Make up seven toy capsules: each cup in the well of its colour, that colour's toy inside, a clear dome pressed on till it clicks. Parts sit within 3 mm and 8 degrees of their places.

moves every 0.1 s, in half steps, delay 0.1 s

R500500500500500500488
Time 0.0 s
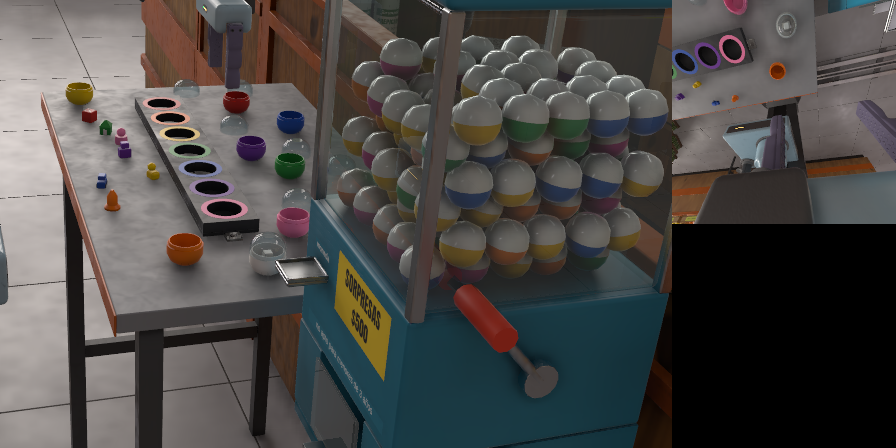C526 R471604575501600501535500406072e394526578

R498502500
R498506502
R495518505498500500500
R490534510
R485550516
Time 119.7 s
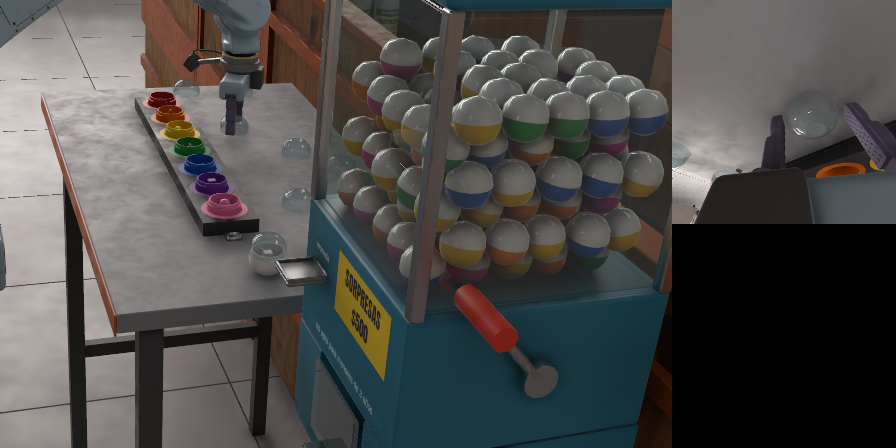C526 R468674712500600500491500400060e418584661

R500502498
hold
R500500500500500500487
hold
hold
hold
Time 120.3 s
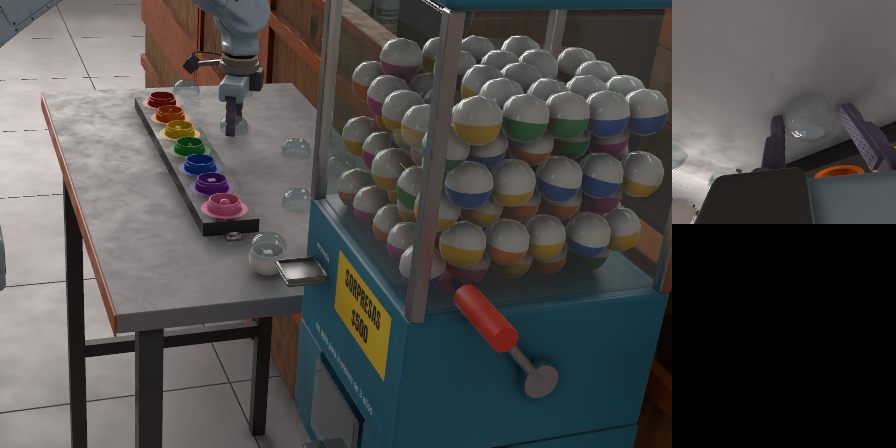C526 R468674712500600500491500400050e418584661

hold
hold
R498488498
R491474498
R470454494
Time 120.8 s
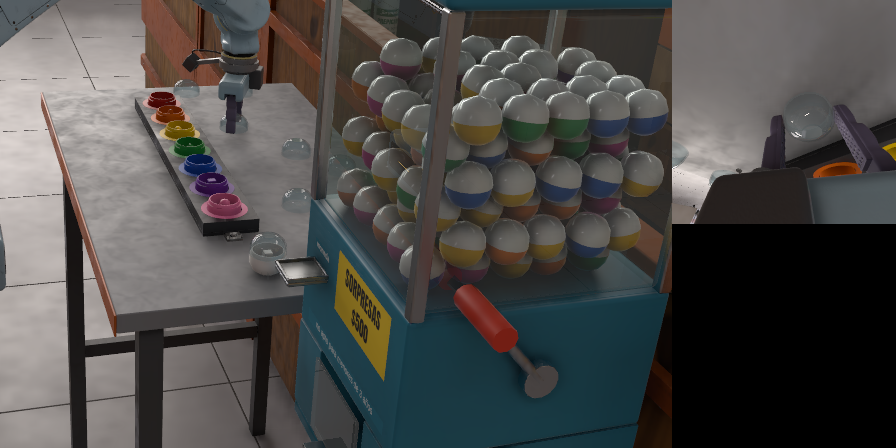C526 R467672712500600500491500400049e417582661

R449442491
R425452486
R410474483
R410492483
R425498486
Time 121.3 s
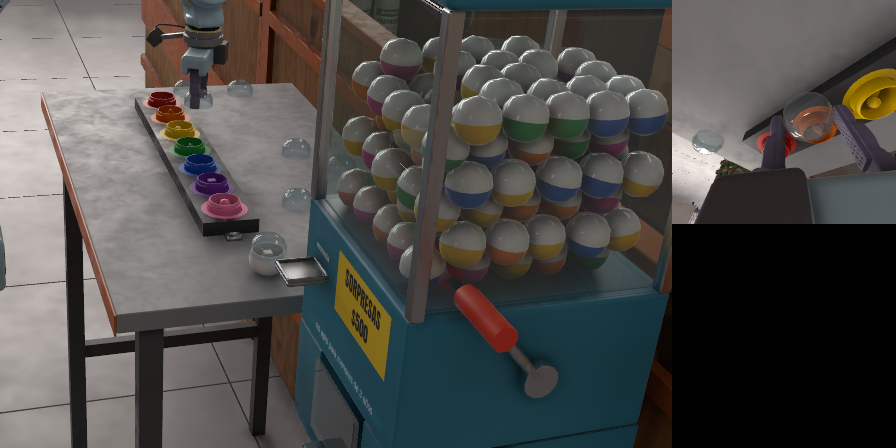C526 R448662708500600501491501400049e403565657

R451500490
R474500495
R491500498
hold
hold
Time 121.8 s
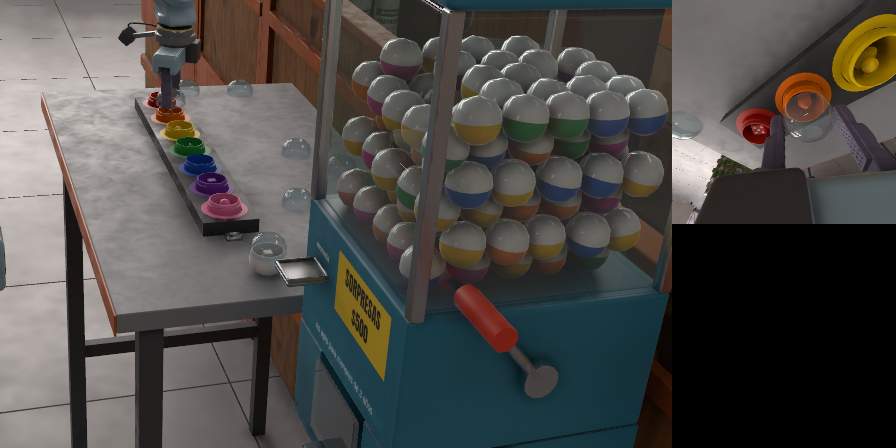C526 R440662707500600500491500400049e399562657

hold
R500508500e493506508
R500514500e494510511
R498516502e500510508
R500514500e505508505
R502512500
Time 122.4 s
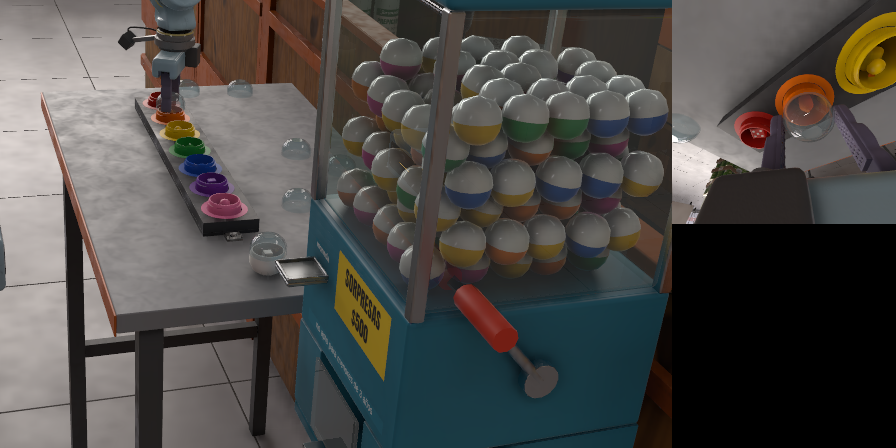C526 R440665707500600500491500400049e398564658

R502508500
hold
R500504500500498500507
hold
hold
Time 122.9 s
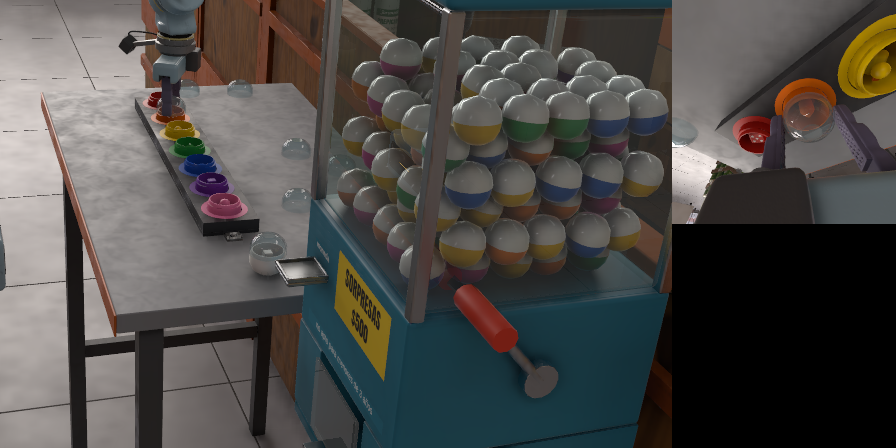C526 R441666707500600500492500400054e399564659

hold
R498500502
R499500504
R499500506
R501498504
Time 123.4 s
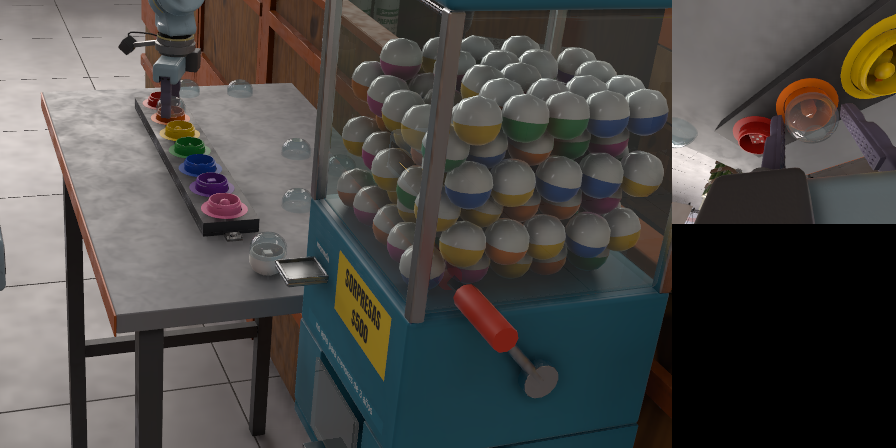C526 R440666708500600500492500400057e399564659

hold
hold
hold
R500486500
R500472500
R499468496
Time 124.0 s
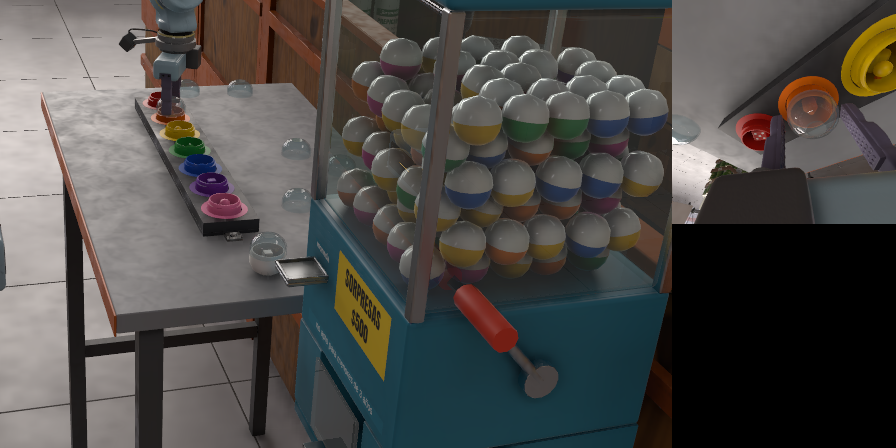C526 R441664708500600500492500400057e399564659

R498474492498500500470
R499480486
R498490482500500500463
R500496480
R500500480
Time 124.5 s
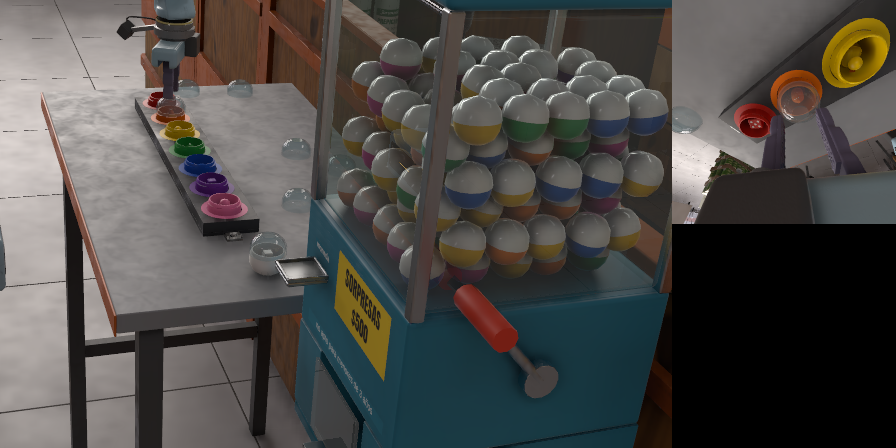C526 R440659704500600500492500400019e397559655

hold
hold
R498500500
R498500500500500500495
R500500500
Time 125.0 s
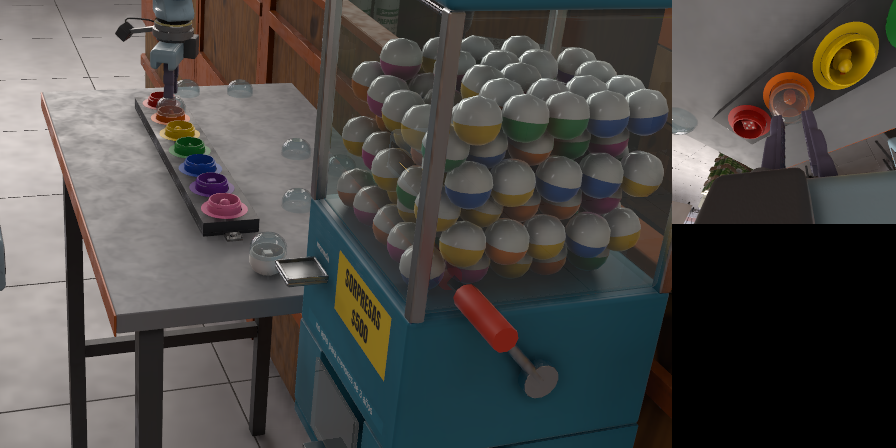C526 R440659702500600500492500400018e397558654

hold
hold
R500504500
R500512500
R500516500
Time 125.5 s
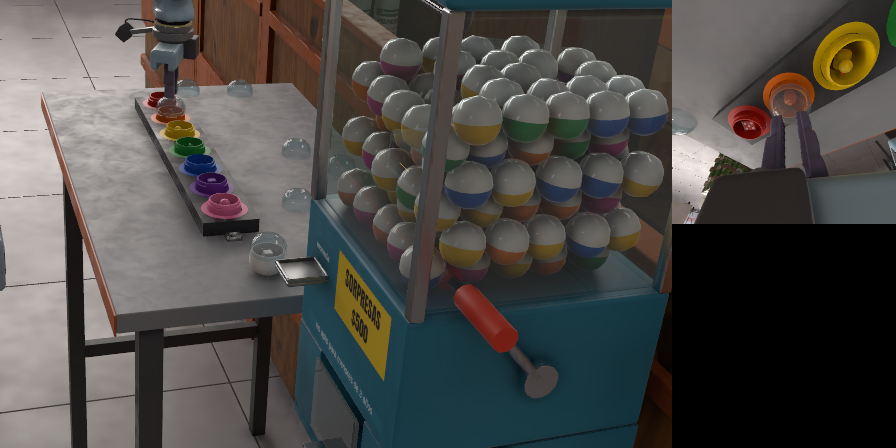C526 R440660702500600500492500400013e397558654

R500514500
R500518500
R500524500
R500526500
hold
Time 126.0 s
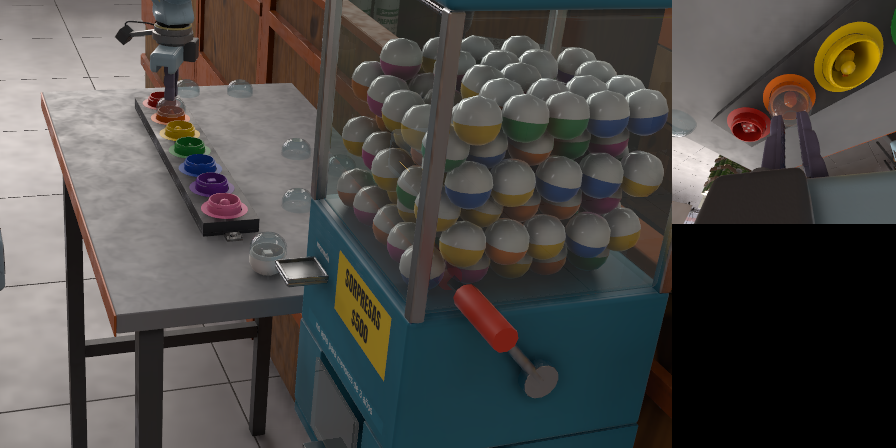C526 R440660703500600500492500400013e398559655

hold
R500512498
R500500498
R500488500
R499480504500498498500
R499484523500490498500
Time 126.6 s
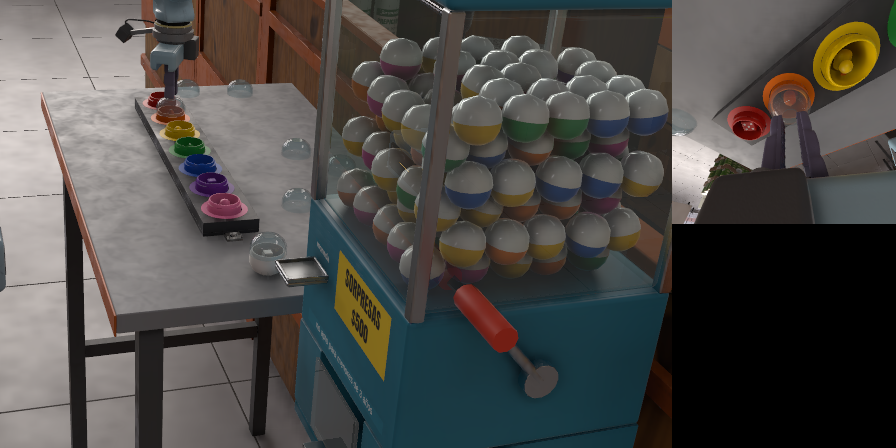C526 R440659703500600500492500400013e397558654

R498494546501480496540
R496500575501468494540
R493500598502458489540
R494502610502454489540
R493502614504452489500
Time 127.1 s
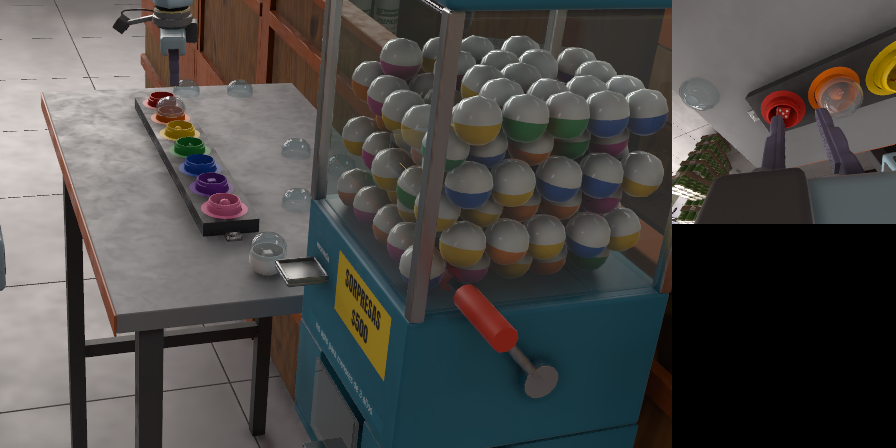C526 R439657724507600501524500403046e396568663

R492502619504454489500
R492502612506458490500
R495512595505468493500
R497522579503478495500
R497526558503486497500
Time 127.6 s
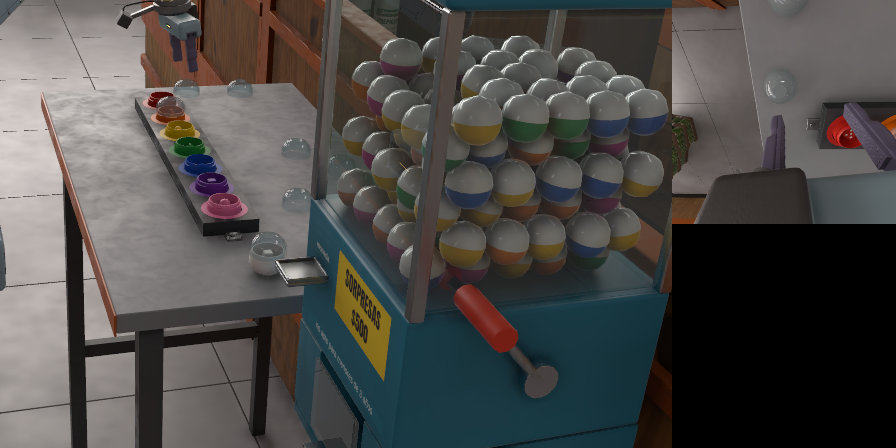C526 R437660751513599508555499417060e397591675

R500524537502494500500
R500518518
hold
R500502502
hold
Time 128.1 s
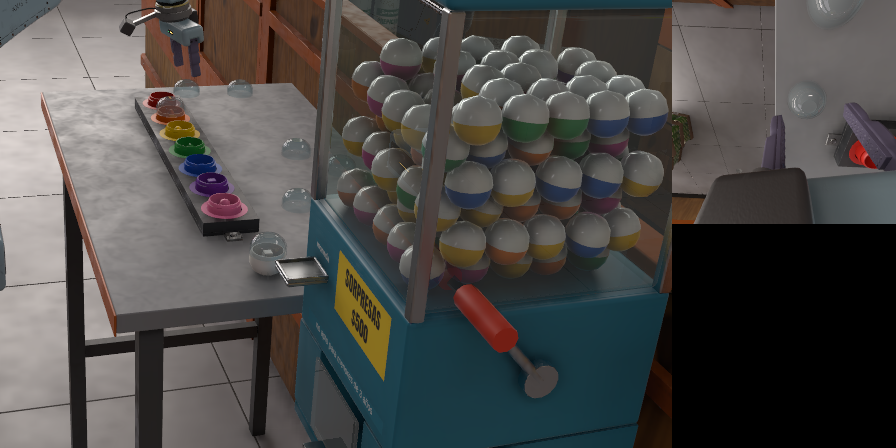C526 R436663756513599509558500418060e398601678

hold
hold
R500514498500500502500
R498528498498500502500
R498534500
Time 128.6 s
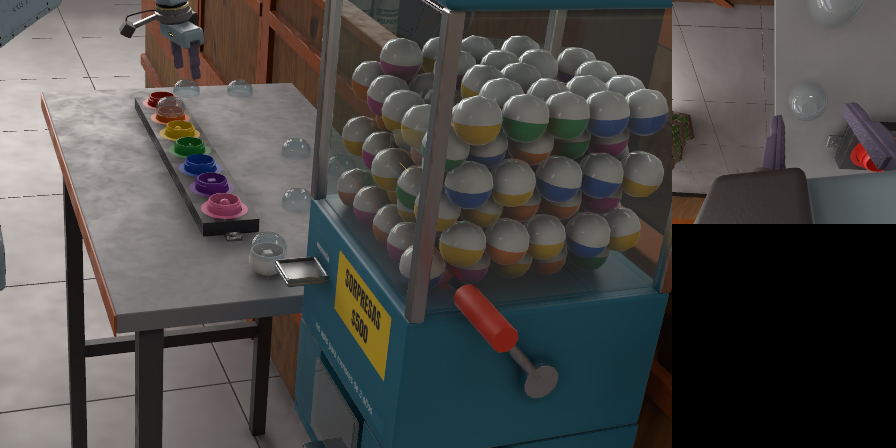C526 R436667756512599508557500418060e399602678

R498530502
R500528500
R500526498
R501518496
R503510495
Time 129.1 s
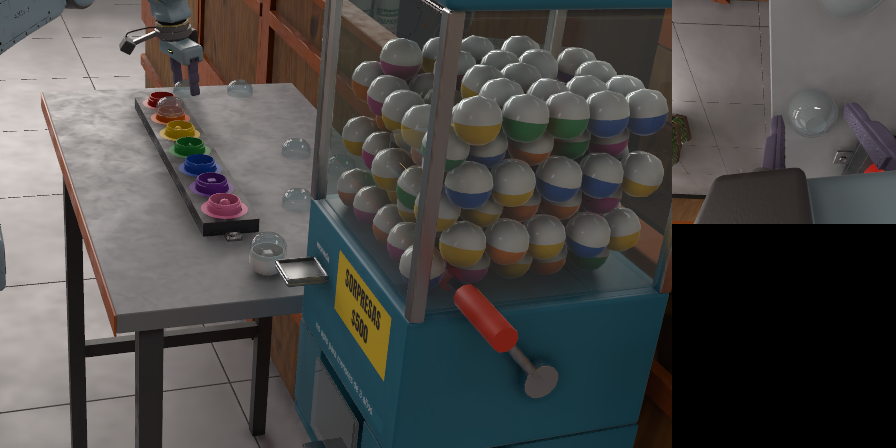C526 R436674756512599508558500418060e399606679

R503506495
R502502498
hold
R500500500500500500487
hold
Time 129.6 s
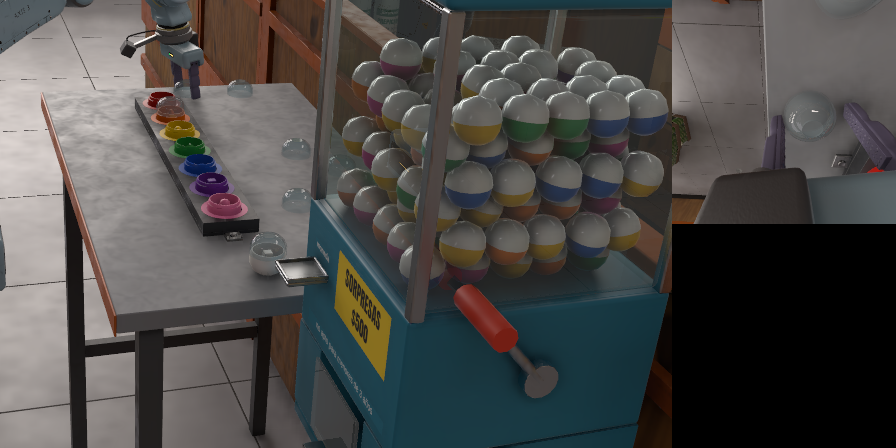C526 R437674755512599508557500418058e399605678

R500500500
hold
hold
hold
R499488494
R497476484
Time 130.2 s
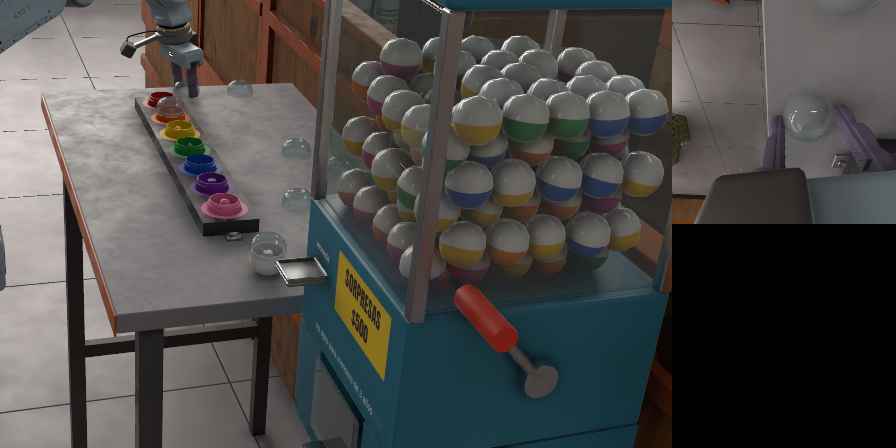C526 R437674755512599508557500418049e399603678

R490460465
R487450450
R486450436
R483468422
R479484415
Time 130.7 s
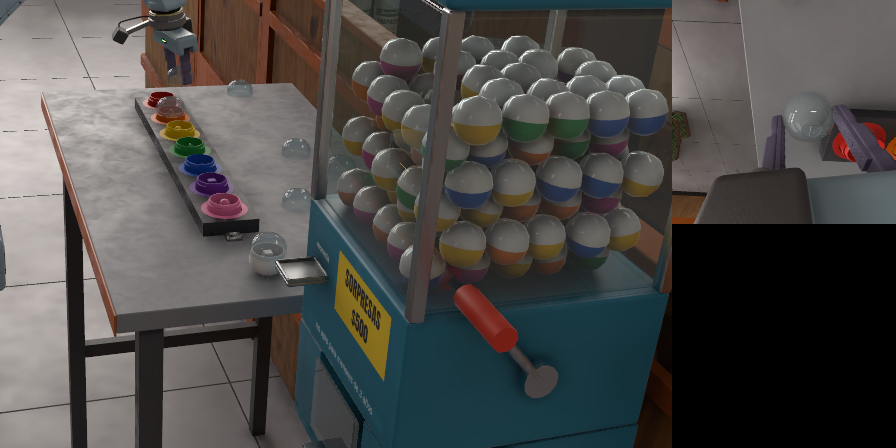C526 R434663743512599509557500418049e395578669

R479492415
R481498424498498500500
R488500447
R494500473
R498502490
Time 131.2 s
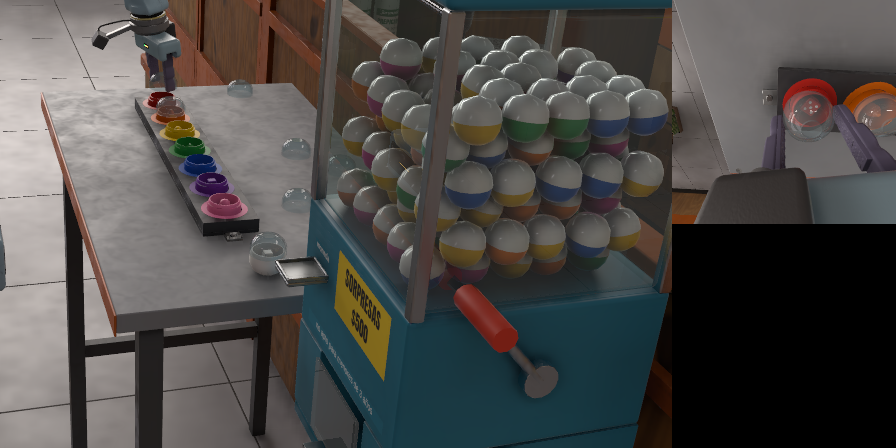C526 R430662724512599508558500418049e393564661

hold
hold
R500508502
R502514502
R502518500
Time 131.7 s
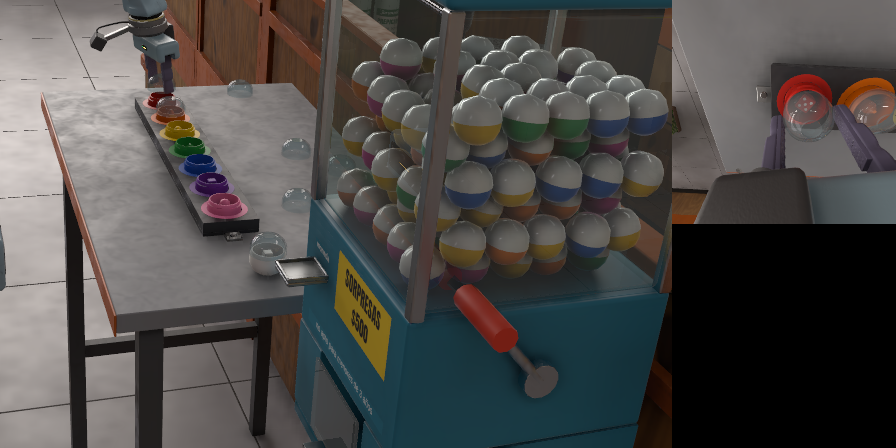C526 R429663724512599508558500418049e393565661

R500514500
R498510500
R498508500
hold
R500502500500500502507
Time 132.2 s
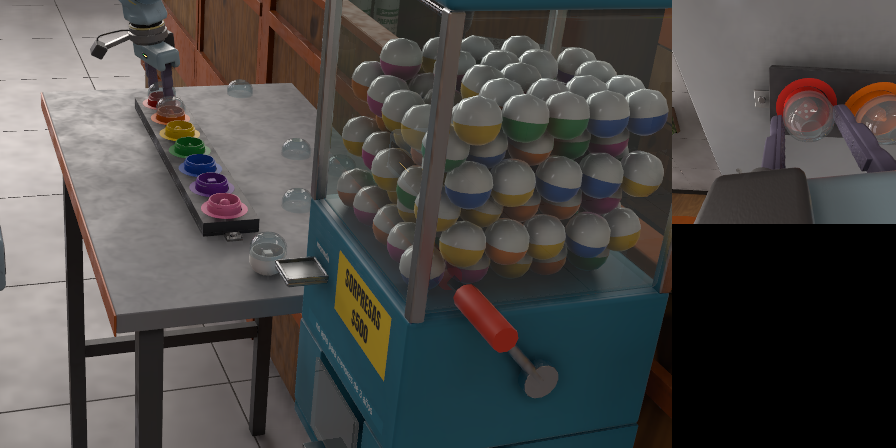C526 R429666724512599508558500418049e393566662

hold
hold
hold
hold
R498500502
R497498505
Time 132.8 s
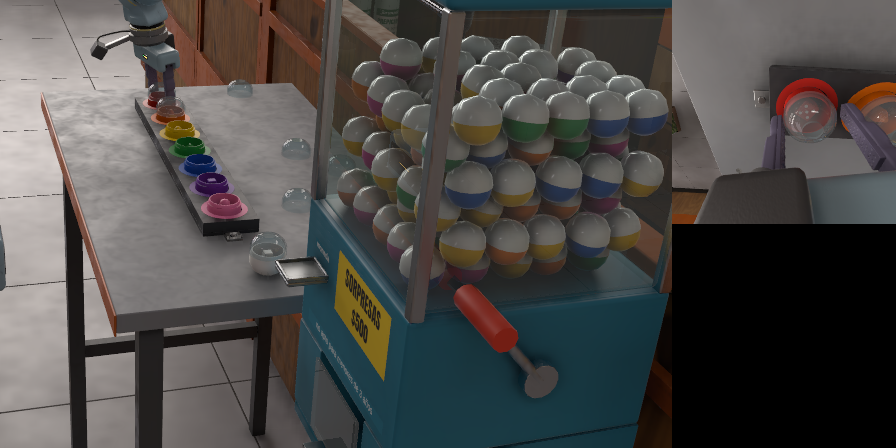C526 R430666724511599508558500418057e394566662

hold
hold
hold
R500488500498500502500
R500474500495500505500
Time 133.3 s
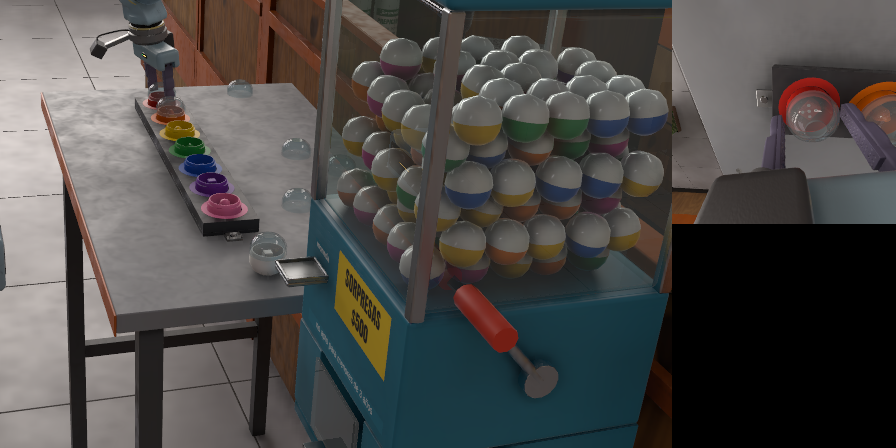C526 R429665724510599508558500418057e394566662

R503468497493500508500
R507472494495500507470
R510478488495500507500
R511486483493500508462
R511496483493500508500
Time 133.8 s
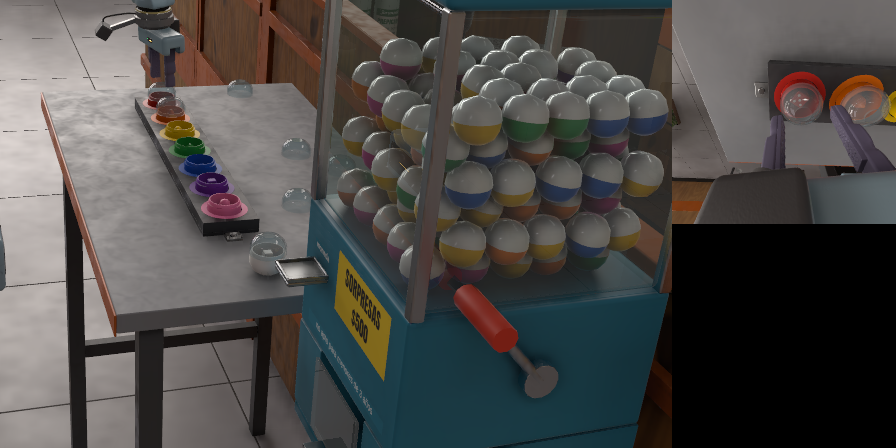C526 R431658722504600502558500418034e397564660

R511502485495500507500
R508502490497500505500
hold
hold
R500500500500500500495
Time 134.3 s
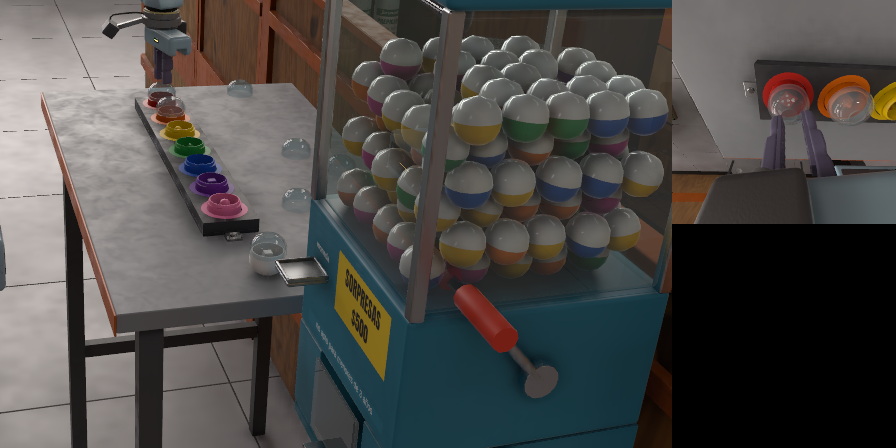C526 R432659720500600500558500418018e399565659

hold
hold
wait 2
R500508500
R500516500
R500516500
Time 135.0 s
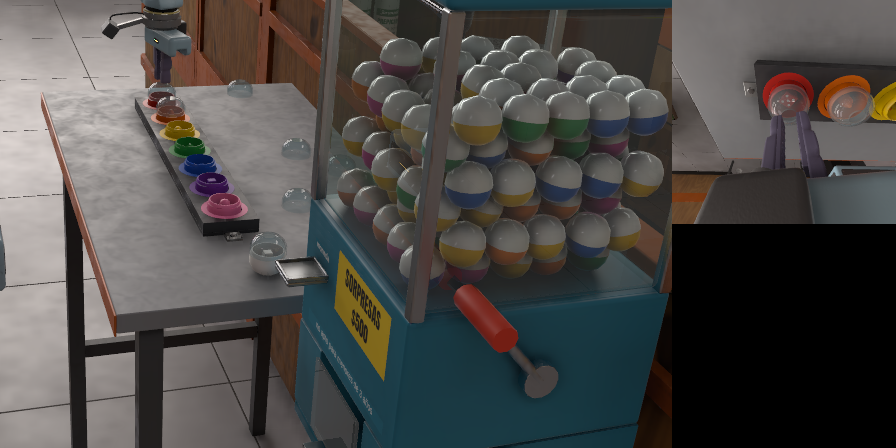C526 R432660720500600500558500418013e399565659

R500516500
R500520500
R500524500
R500526500
hold
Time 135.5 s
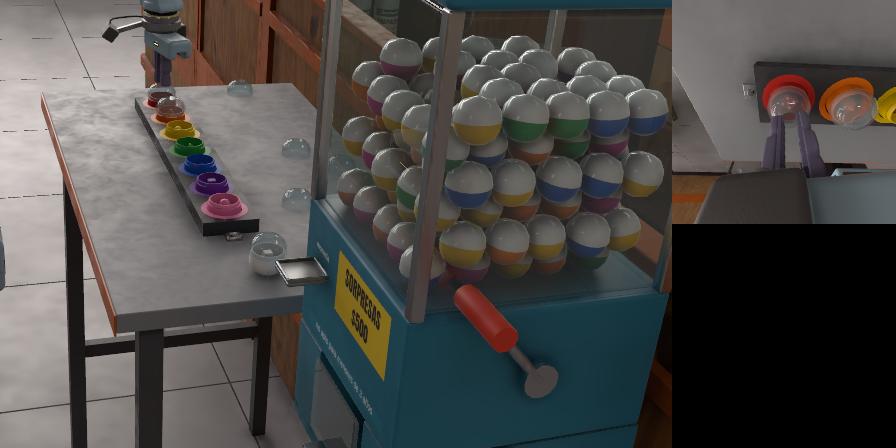C526 R432660720501600500558500418013e399566660

hold
R500512500
R500500498
R500494500
R500490502
R504492507502498500500
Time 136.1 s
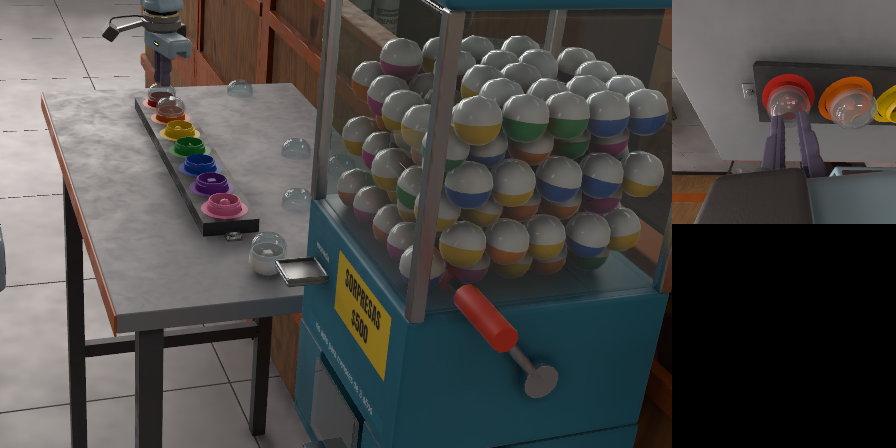C526 R432660720500600500558500418013e399565659

R512496516503494497540
R527500537508484490540
R543502562513476485540
R555504582518472480540
R564506594522468479500
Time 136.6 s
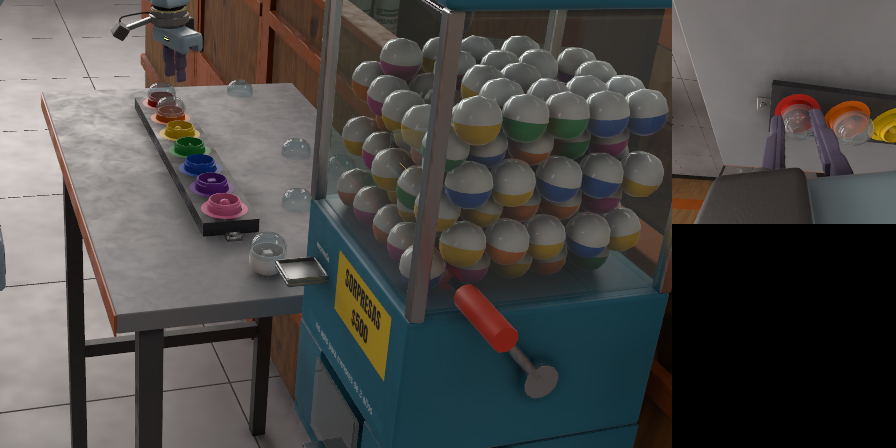C526 R439659730508599508568500427040e402572663

R565512598524466478500
R567516598526468480500
R557516584522476487500
R548514569515484493500
R534512552509490494500
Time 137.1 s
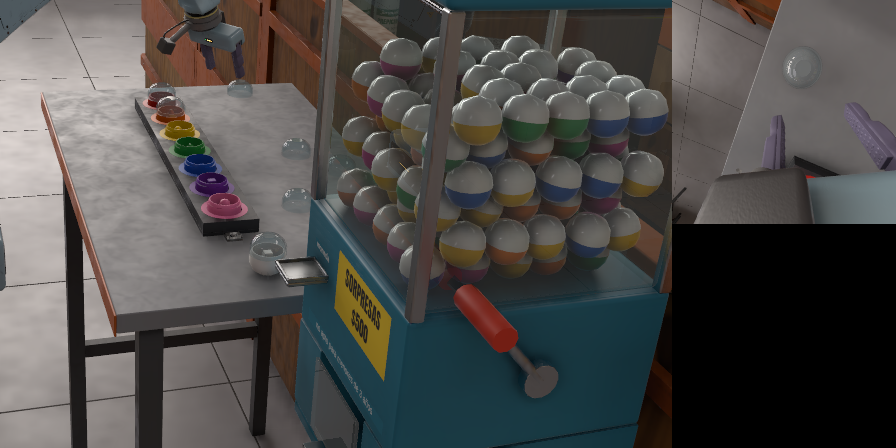C526 R454662752518594529584500446060e410589669

R519508531
R507502513
R503502503
hold
hold
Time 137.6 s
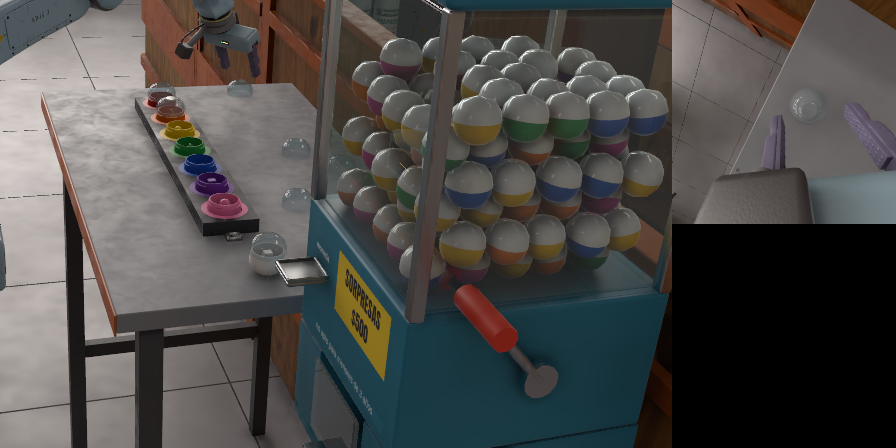C526 R459664760519592533587500450060e412602672

R500512502498500502500
R500526502
R500534502
R500530500
R500528500
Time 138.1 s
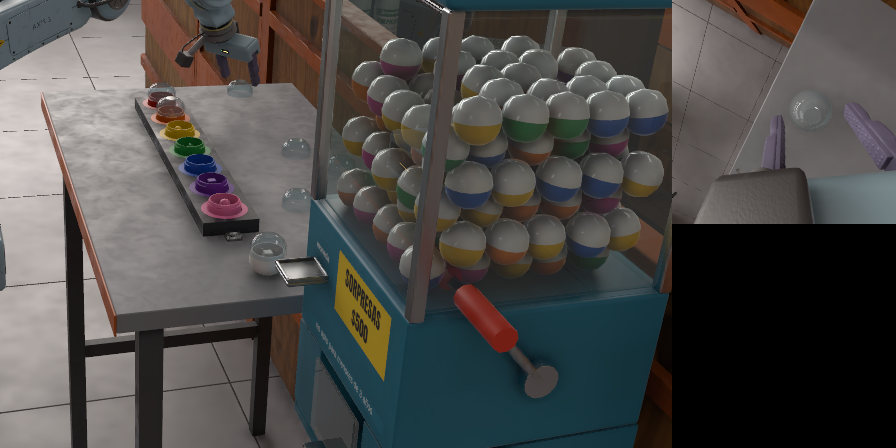C526 R459669760518593533587500450060e413607673

R500526498
R503520497
R507510496
R505506497
hold
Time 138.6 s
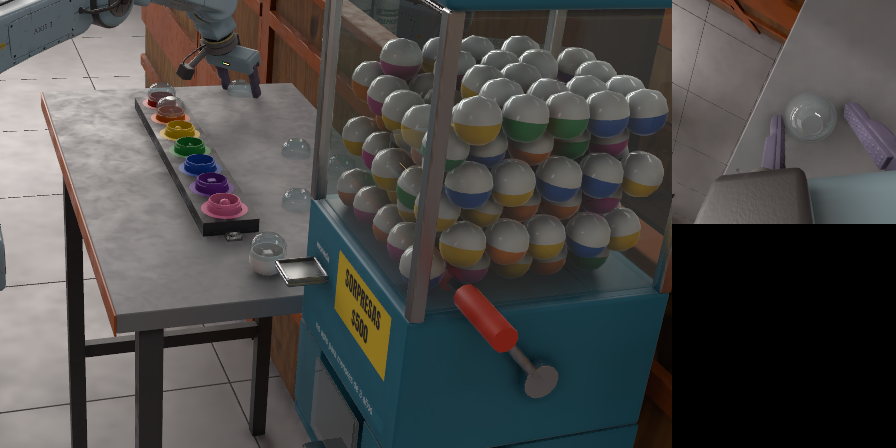C526 R460674760518593533587500450060e414609672

hold
R500500500500500500487
hold
hold
hold
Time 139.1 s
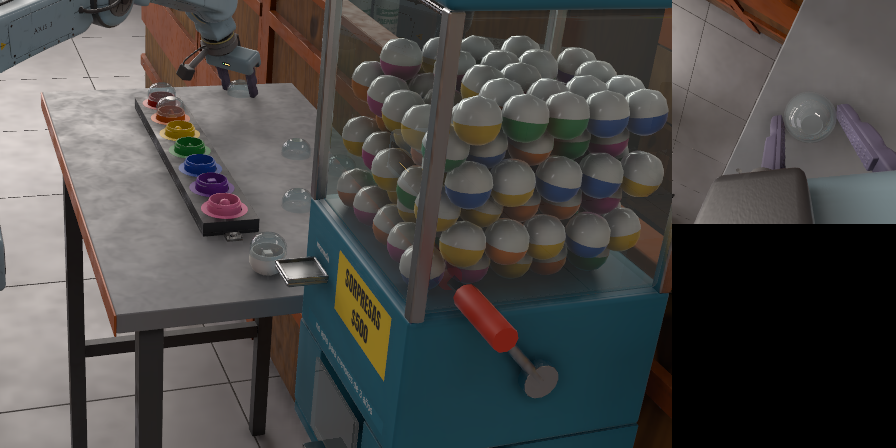C526 R460674760518593533587500450050e414609672

hold
hold
R499488494500502500497
R497476484
R491458467500504500500
R487448452500506500500
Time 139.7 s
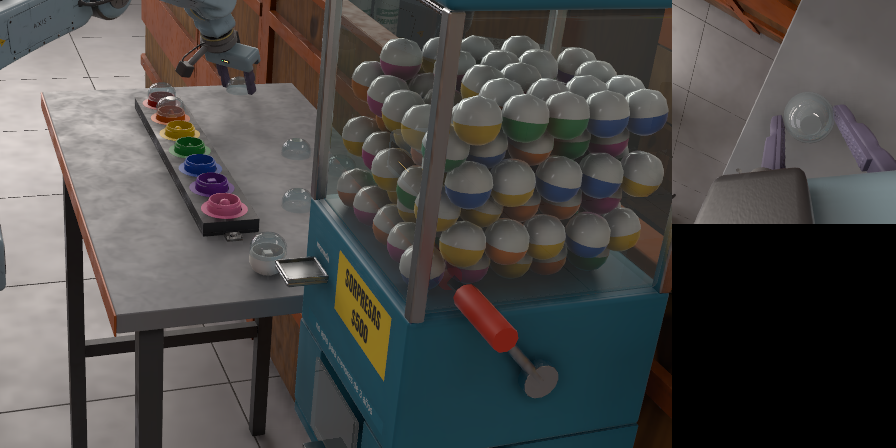C526 R460671757519593532586500449049e413599670

R485440440500506500500
R482446430500506500500
R478454421498508500500
R473466408498510500500
R473484397498510500500
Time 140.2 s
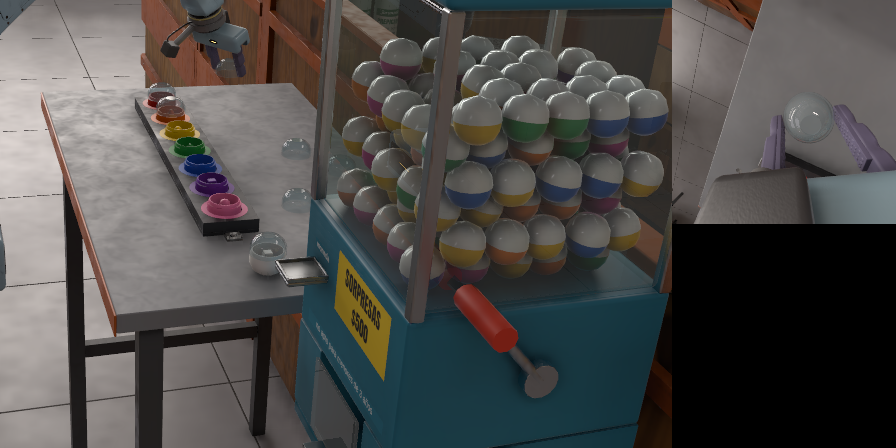C526 R455656739521593531582500443049e408569658

R473498395500510500500
R472502393500510500500
R472502393498510500500
R472502392498512500500
R471500398498510500500
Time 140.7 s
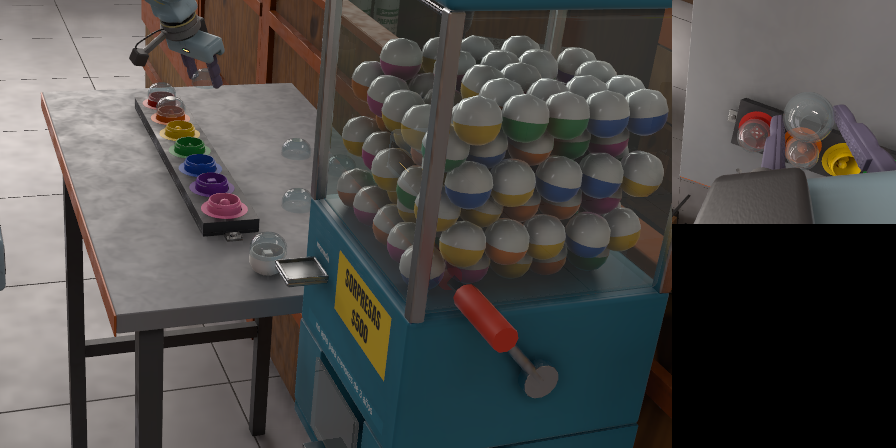C526 R448656710525593529576500435049e401551644

R474502401498508500500
R479512416498506502500
R485522440
R491528467500502500500
R495526487
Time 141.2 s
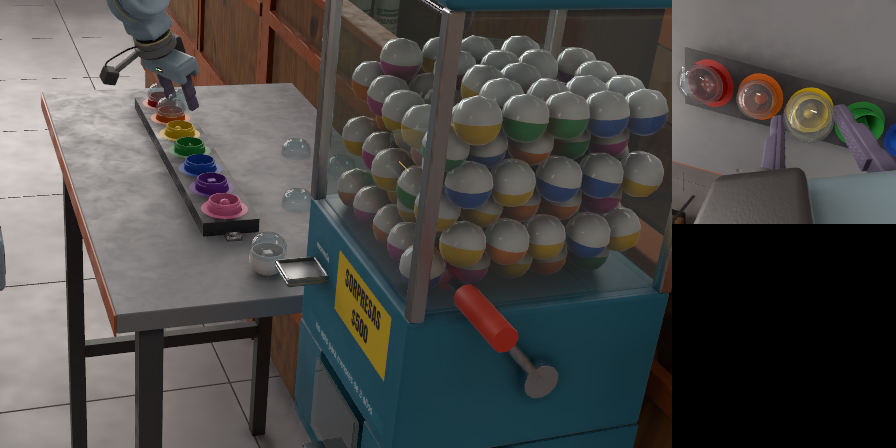C526 R442659688526593527572500431049e399545637

R499518496
hold
R500502502
hold
hold
